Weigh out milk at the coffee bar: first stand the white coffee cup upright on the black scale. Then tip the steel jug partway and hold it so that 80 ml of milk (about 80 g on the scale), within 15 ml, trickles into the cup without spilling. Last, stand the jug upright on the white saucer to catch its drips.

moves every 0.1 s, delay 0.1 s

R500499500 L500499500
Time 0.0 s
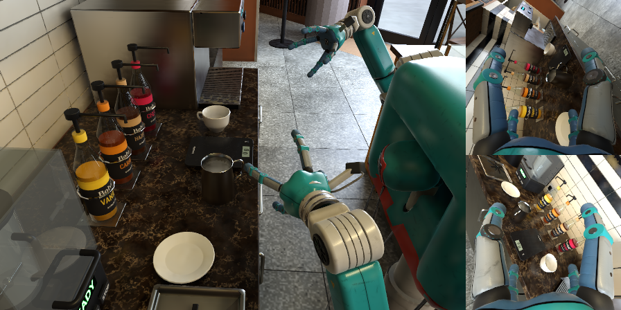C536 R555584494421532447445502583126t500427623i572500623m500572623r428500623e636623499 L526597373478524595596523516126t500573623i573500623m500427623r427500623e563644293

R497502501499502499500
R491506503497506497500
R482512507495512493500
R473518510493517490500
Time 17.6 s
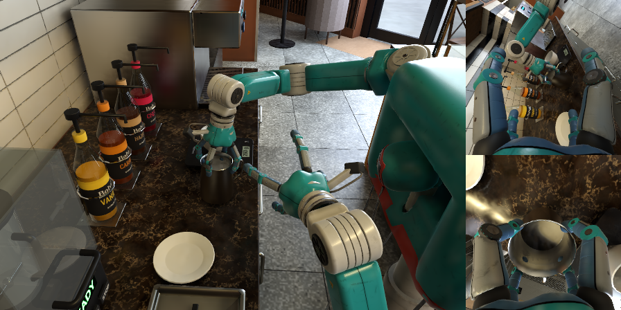C536 R489639432487599493535511593076t500455623i541500623m500544623r454500623e548599486 L525597373478524595596523516126t500573623i573500623m500427623r427500623e563644293

R500477503500520499500
R500483504500524498500
R498487506500526497500e495488499
R497489507499527495500e495481501
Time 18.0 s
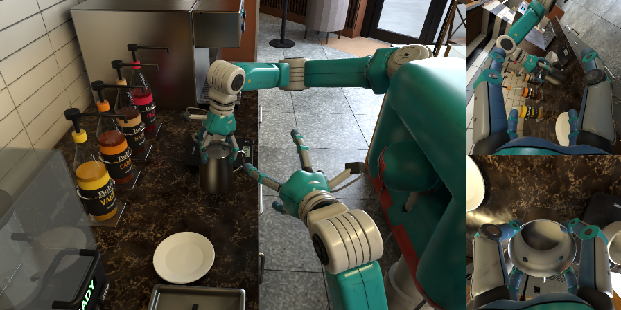C536 R489630434486599497559511580076t500455623i541500623m500544623r454500623e546595486 L525597373478524595596523516126t500573623i573500623m500427623r427500623e563644293

R498491508499527494500e495482500
R498493509499527494500e496488499
R497494510498527494500i461501484m500459485r543501485e497488500
R497494511497527494500i461501484r543501485e498488501
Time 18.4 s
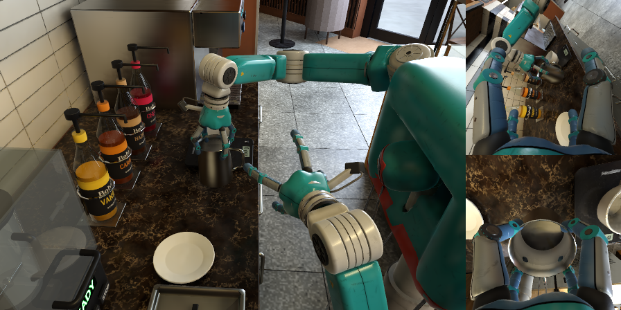C536 R488628437494600500587505550076t500455623i541500623m500544623r454500623e544589486 L525597373478524595596523516126t500573623i573500623m500427623r427500623e563644293

R497493512496527494500i461501484r543501485
R498494513495527493500i461502484r543502485
R498494514494526493500i461502484r543502485
R498494514494526494500i461502484r543502485 L502499501
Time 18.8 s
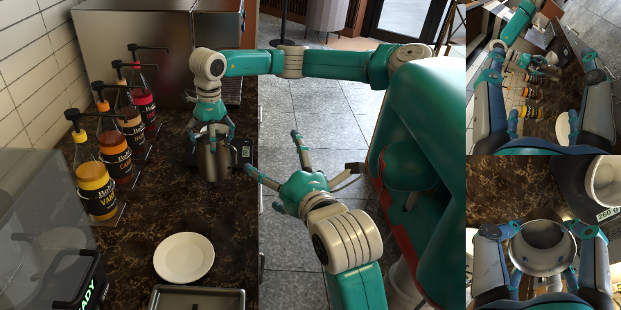C536 R486626443503600496599498511076t500455623i541500623m500544623r454500623e543586486 L525597373478524595596523516126t500573623i573500623m500427623r427500623e563644293

R499494515493526495500i461502484r543502485 L503502509499499497500
R500494516492526495500i461502484r543502485 L504505518498499494500
R501494517491526495500i461502484r543502485 L505509531497498491500
R501494517490525496500i461502484r543502485 L506513543496497487500
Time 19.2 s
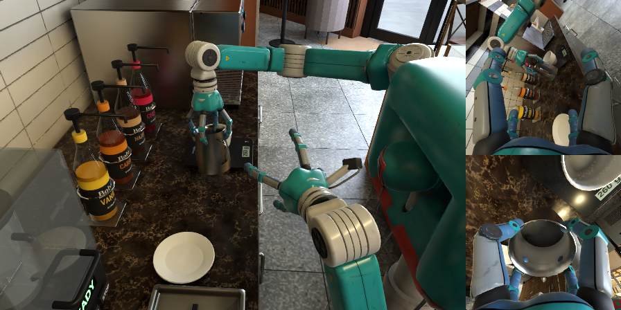C536 R485625449507598484595489472076t500455623i541500623m500544623r454500623e545586489 L526598377479527594597519517126t500573623i573500623m500427623r427500623e562644296

R502494518489525497500i461502484r543502485 L506515551495497484500
R502494519488525498500i461502484r543502485 L507517555495497483500
R503494520487525499500i461502484r543502485 L508518557494496483500e496491537
R504494521486523500500i461502484r543503485 L509518557494496483500e487485529
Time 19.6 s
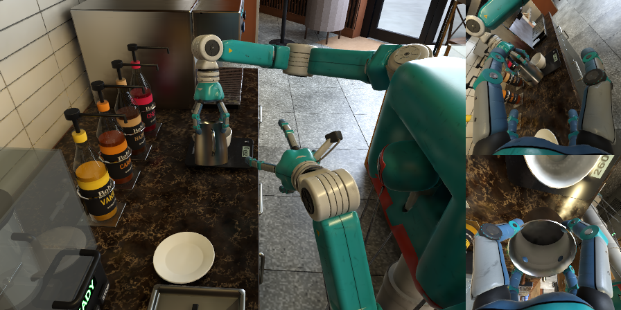C536 R485624456502594467577477441076t500455623i541500623m500544623r454500623e552588495 L528606398482537591598498520126t500573623i573500623m500427623r427500623e561643312

R503494523484520502500i461503484m501459485r543503485 L508517556494496483500e476479521
R502495524483516503500i461503484m501459485r542503485 L507517555495496483500e470473518
R501497524483509503500i461503484m501459485r542503485 L507516551495497484500e471470517
R500498522485503504500i461503484m501459485r542503485 L506513544496498486500e477471517
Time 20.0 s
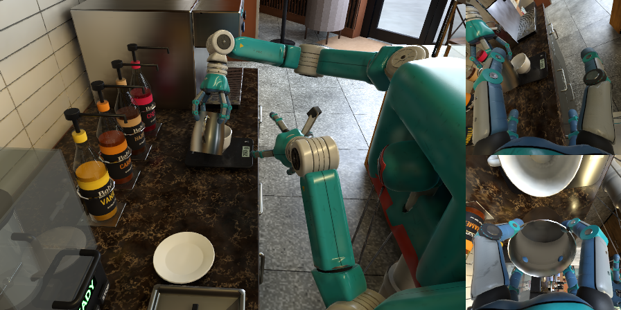C536 R485622465488584448557463427076t500455623i541500623m500544623r454500623e562592503 L531615423487550586593476527126t500573623i573500623m500427623r427500623e552634323

R499498516489500503500i461503484m501459485r542503485 L504509531497498490500e483476514
R500498510492499502500i461503484m501459485r542503485 L503505520498498494500e488483508
R501498504i461503484m501460485r542503485 L502501509500499497500e493491503
R502498501498500501500i461503484m501460485r542503485 L502499502
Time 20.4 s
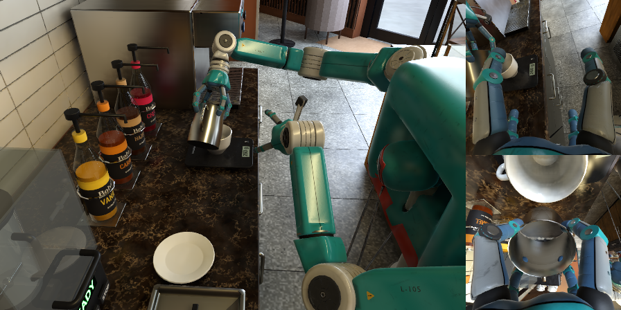C536 R484623472484574434557452433075t500455623i541500623m500544623r454500623e565595504 L532620437493556583587464532126t500573623i573500623m500427623r427500623e544623329

Ri461503484m501460485r542503485
Ri461503484m501460485r542503485
Ri461503484m501460485r542503485
Ri461504484m501460485r542504485
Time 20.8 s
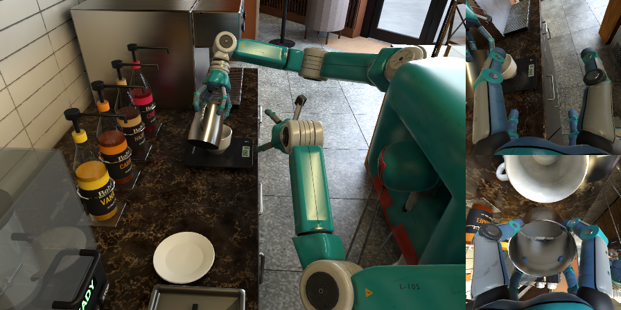C536 R484623473483573433557452433075t500455623i541500623m500544623r454500623e565595504 L533620438493555583587463532126t500573623i573500623m500427623r427500623e544623329

Ri461504484m501459485r542504485 L501498499
Ri461504484m501459485r542504485 L502497499
Ri461504484m501459484r542504485
Ri461504484m501459484r542504485
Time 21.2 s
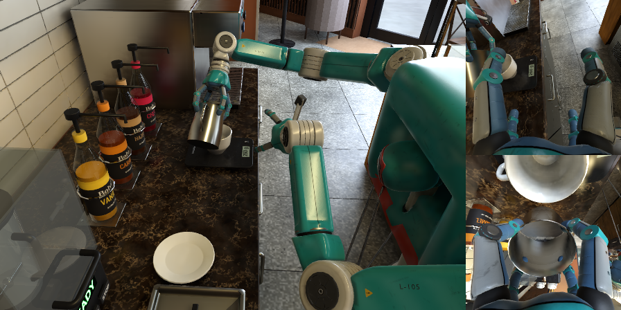C536 R484623473483573433557452433075t500455623i541500623m500544623r454500623e565595504 L533620438493555583587463532126t500573623i573500623m500427623r427500623e544623329

R501497500i461504484m501459484r542504485
Ri461504484m501459484r542504485
Ri461504484m501459484r542504485
Ri461504484m501459484r542504485
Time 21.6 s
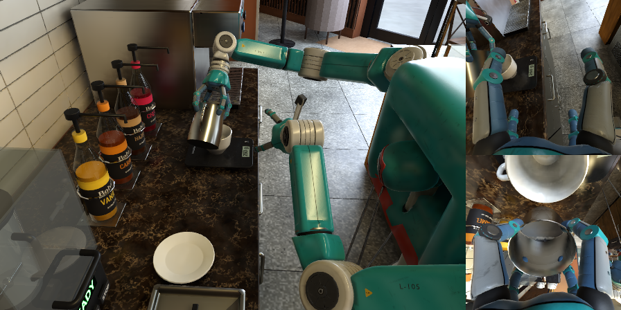C536 R484623473483573433557452433075t500455623i541500623m500544623r454500623e565595504 L533620438493555583587463532126t500573623i573500623m500427623r427500623e544623329

Ri461504484m501459484r542504485
Ri461504484m501459484r542504485
Ri461504484m501459484r542504485
Ri461504484m501459484r542504485
